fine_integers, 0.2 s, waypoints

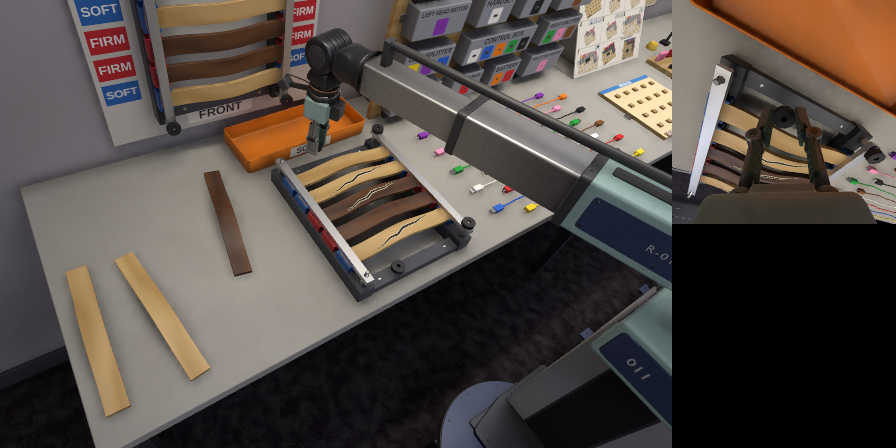R 268 -779 852, 0 0 -100, -85 -53 0, 29. Base. Camera 726 -148 1517, -43 -47 -77, -84 53 14
26791,-77907,85217,-27441,15245,17,2869,0,0,0

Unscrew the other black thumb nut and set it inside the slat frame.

26678,-78021,81534,-27105,15854,4,0,-7,1,0
